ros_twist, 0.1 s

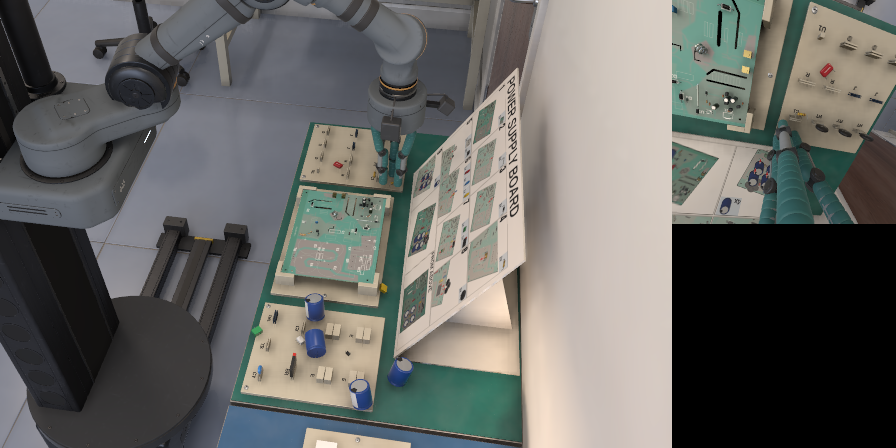R 606 150 827, 0 0 -100, -84 55 0, 16. Base. Camera 655 -861 1775, -10 67 -73, 99 15 0

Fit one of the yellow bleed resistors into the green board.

twist: {linear: {x: 0.002, y: -0.001, z: -0.023}, angular: {x: 0.00, y: 0.00, z: 0.00}}
gripper: {position: 0.016}
cmd_vel: {linear: {x: 0.000, y: 0.000}, angular: {z: 0.00}}
